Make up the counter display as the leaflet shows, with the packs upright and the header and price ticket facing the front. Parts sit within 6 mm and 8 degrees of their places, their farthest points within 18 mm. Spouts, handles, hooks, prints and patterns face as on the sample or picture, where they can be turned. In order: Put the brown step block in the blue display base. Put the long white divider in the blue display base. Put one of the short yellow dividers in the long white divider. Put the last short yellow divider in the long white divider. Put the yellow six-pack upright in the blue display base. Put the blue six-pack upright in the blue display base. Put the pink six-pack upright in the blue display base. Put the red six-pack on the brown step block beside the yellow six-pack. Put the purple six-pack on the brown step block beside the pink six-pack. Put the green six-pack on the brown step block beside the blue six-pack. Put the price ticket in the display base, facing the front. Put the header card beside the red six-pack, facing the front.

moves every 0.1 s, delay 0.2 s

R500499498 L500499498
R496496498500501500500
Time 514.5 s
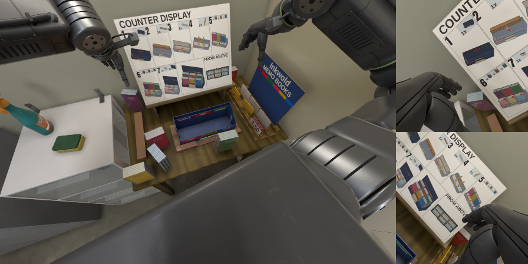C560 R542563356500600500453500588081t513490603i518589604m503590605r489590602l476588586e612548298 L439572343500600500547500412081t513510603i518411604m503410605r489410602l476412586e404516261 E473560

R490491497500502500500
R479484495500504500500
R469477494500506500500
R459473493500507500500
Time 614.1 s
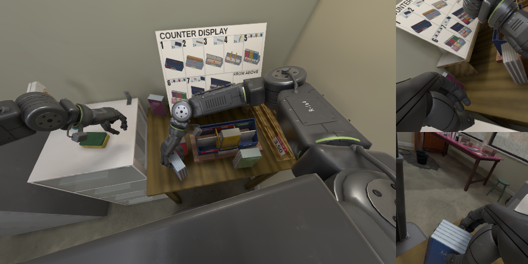C557 R480623295521594472420500441034t513517604i519563605m505563604r492534553l482533548e559560323 L431600315500600500444500417013t513473605i520448606m505448605r492466555l482468550e377536237 E485557

R501495499r500500498l500500498
R502486499500501500500r500500498l500500498
R506473500500505500500e511481501
R515462502500511499500r500500498l500500498
R525456504499517497500
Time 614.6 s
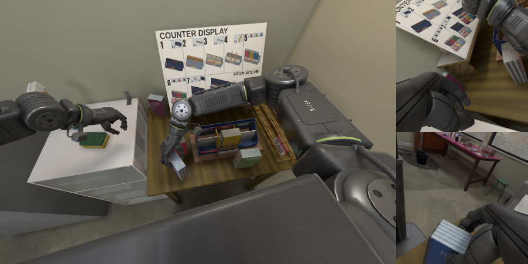C557 R481621294521594472419500441033t513517604i520563605m506563605r492534551l482534545e559560323 L431600315500600500444500417013t513473605i520448606m505448605r492466555l482468550e377536236 E485557

R533457505498520495500
R537462506497522494500r500501498l500501499
R539467507497522493500
R540470508498523493500
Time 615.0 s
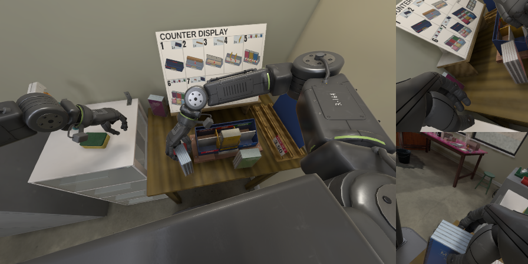C557 R489607296518593468409503458033t513517604i520563605m506563605r492534549l482534543e571551322 L431601315500600500444500417013t513473605i520448606m505448605r492466555l482468550e377536237 E485557

R540472508498522492500e545479476
R540474508498522492500e543481473
R541476509499522492500e541484470
R541477509500523492500
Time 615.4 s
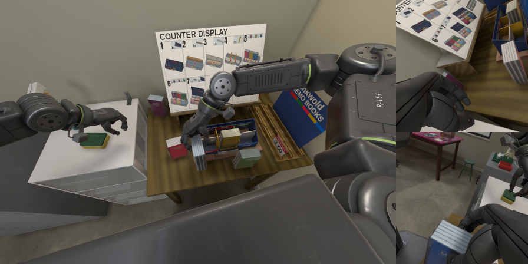C557 R502598299516591461402510484033t513517604i520562605m506563605r492535547l482535543e588543315 L431601315500600500444500417013t513473605i520448606m505448605r492466555l482468550e377536237 E485557

R542478510500523493500
R543479510501523493500
R544479511502523494500
R544479511503523495500t503514497r500501499
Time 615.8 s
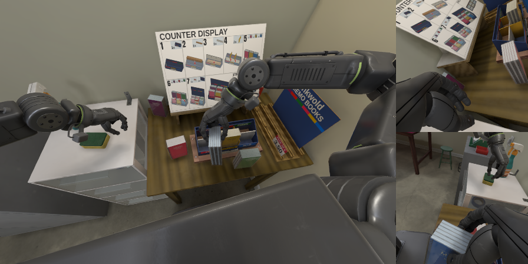C557 R516590303512589457402518511033t513517604i520562605m506563605r492535547l482535543e603539304 L431601315500600500444500417013t513473605i520448606m505448605r492466555l482468550e376536237 E485557

R545480512503523496500
R546482513504523498500
R546483514504523499500
R547485515505523500500
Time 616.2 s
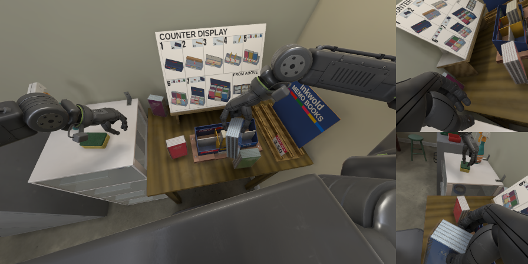C557 R531583307504590458410522538033t514517604i520563605m506563605r492536547l482535543e616541289 L430601315500600500444500417013t513473605i520448606m505448605r492466555l482468550e376536237 E485557

R547486516505523501500
R546489518505523502500
R545492520505523502500e509520462
R541500524505523502500e506519469
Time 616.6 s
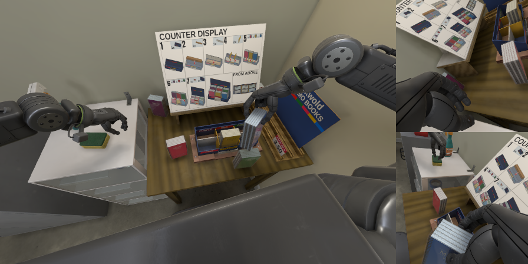C557 R546578313491593464424518563033t514517604i520563605m506563605r492536547l482535543e624548272 L430601315500600500444500417013t513473605i520448606m505448605r492466555l482468550e376536237 E485557

R535509527505523503500
R525520527504523503500
R513530525504523503500
R502536520503523502500
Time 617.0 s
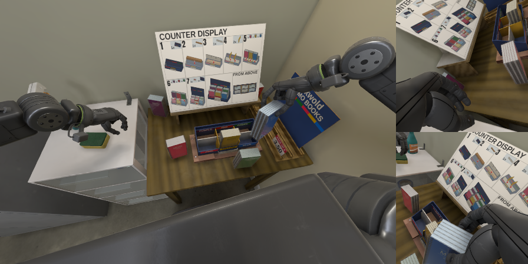C557 R558579322479594473444511582033t514517604i520563605m506563605r492536547l482535543e627554260 L430601315500600500444500417013t513473605i520448606m505448605r492466555l482468550e376536237 E485557

R495539514502523501500
R493537508502521500500
R494532503501516500500
R496522501501510500500e500502501
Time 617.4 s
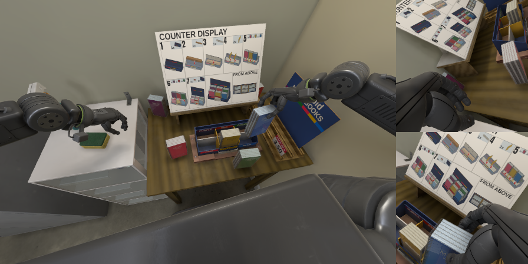C557 R559591330470594482468508595033t514517604i520563605m506563605r492536547l482535543e627555257 L430601315500600500444500417013t513473605i520448606m505448605r492466555l482468550e376536237 E485557

hold
R500503499
hold
hold
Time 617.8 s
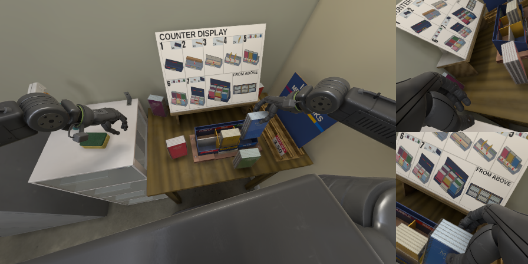C557 R558599330468594487479507598033t514517604i520563605m506563605r492536547l482535543e627555257 L430601315500600500444500417013t513473605i520448606m505448605r492466555l482468550e376536237 E485557

R500499499t500514497
hold
hold
R499499499
hold
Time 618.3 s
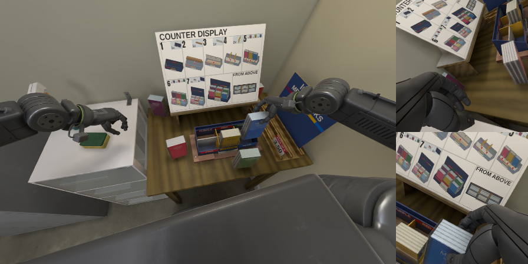C557 R558599330468594487480507598033t513517604i520563605m506563605r492536547l482535543e627555257 L430601315500600500444500417013t513473605i520448606m505448605r492466555l482468550e376536237 E485557

hold
hold
R500501499501502499500
R500504498502503499500
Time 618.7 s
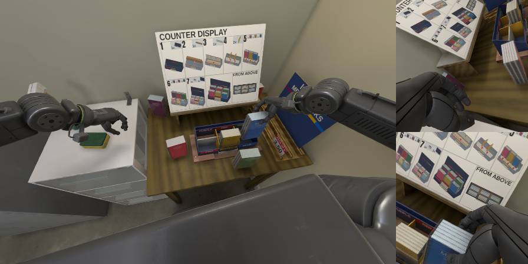C557 R558599330468594487480507598033t513517604i520563605m506563605r492536547l482535543e627555257 L430601315500600500444500417013t513473605i520448606m505448605r492466555l482468550e376536237 E485557

R500506498502503499500
R500507498501502499500t502514498
R500508499
R499508499
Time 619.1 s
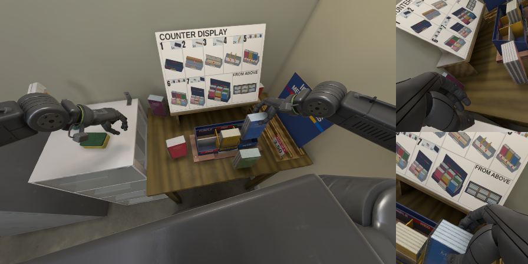C557 R558601330468594489482505598033t513517604i520563605m506563605r492536547l482535543e627555257 L430601315500600500444500417013t513473605i520448606m505448605r492466555l482468550e376536237 E485557

R498508498502500500500
R498509496504500501500
R498510495505500501500
R499510495505500501500
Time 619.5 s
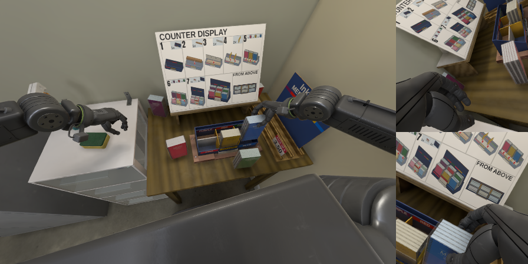C557 R557604330469595490483504598033t513517605i520563605m506563605r492536547l482535543e627555257 L430601315500600500444500417013t513473605i520448606m505448605r492466555l482468550e376536237 E485557

R500507497
R500503498
R500500499501500500500
hold
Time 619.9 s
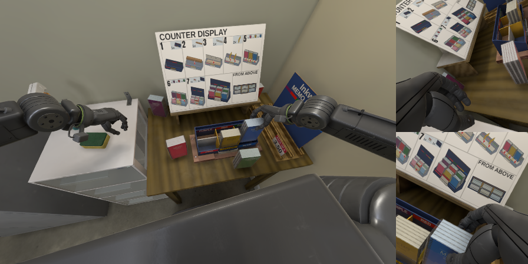C557 R557607330468594495483499599033t513517605i520563605m506563605r492536547l482535543e627556255 L430601315500600500444500417013t513473605i520448606m505448605r492466555l482468550e376536237 E485557

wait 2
R500504499
R500510499
R500517499
R500521499
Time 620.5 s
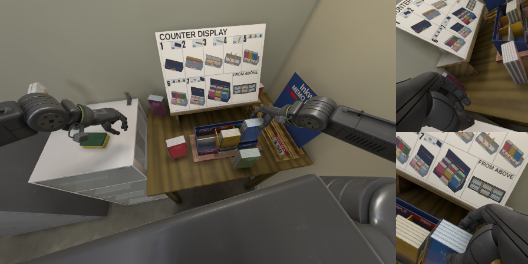C557 R557608330468595495483499599033t513517605i520563605m506563605r492536547l482535543e627556255 L430601315500600500444500417013t513473605i520448606m505448605r492466555l482468550e376536237 E485557

R500524499e500492512
R500524498e499491514
R500519498e499492513
R500514498
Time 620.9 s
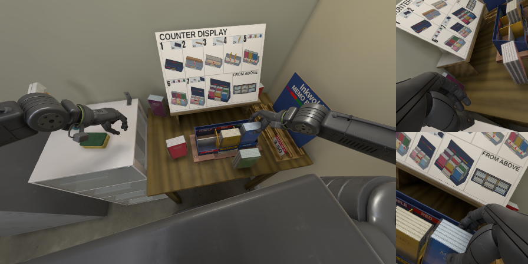C557 R557615330468595495483499599033t513517605i520563605m506563605r492536547l482535543e627555257 L430601315500600500444500417013t513473605i520448606m505448605r492466555l482468550e376536237 E485557

hold
R500502499
hold
hold
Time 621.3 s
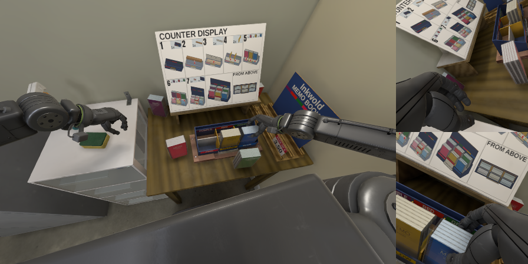C557 R557620329468594495483499598033t513517605i520563605m506563605r492536547l482535543e627552260 L430601315500600500444500417013t513473605i520448606m505448605r492466555l482468550e376536237 E485557

hold
R500501499t501507499i499496499m500497499
R500502499t499500500i500499500m500499500
R500500499t500499500i500501500m500501500e501496502
R500499499t500498500i500502500m500502500e500495503
R500498499t500498500i500502500m500502500
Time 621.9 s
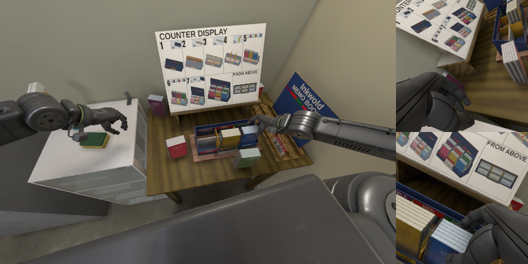C557 R557621330468594496483499598034t514516605i520563605m506564605r492536547l482535543e627552261 L430601315500600500444500417013t513473605i520448606m505448605r492466555l482468550e376536237 E485557

Rt500497500i500503500m500503500
Rt500494500i500505500m500505500r500500502l500499503
Ri500504500m500503500r500499503
Rt499497500r500498506l500499505
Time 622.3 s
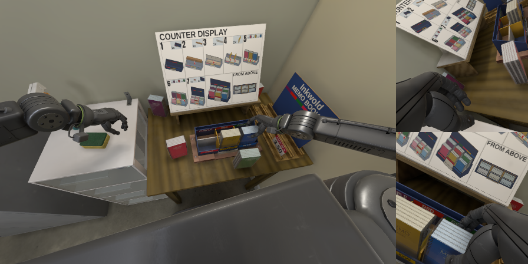C557 R557621330468595495483499599040t513514605i520566605m506566605r492536547l482535543e627551261 L430601315500600500444500417013t513473605i520448606m505448605r492466555l482468550e376536237 E485557

Rr500499505
R501494499t499495500i500505500m500505500r500500503
R502484499t500490500i500510500m500510500r500500502l500500501
R501475500500499499500r500500502l500500501
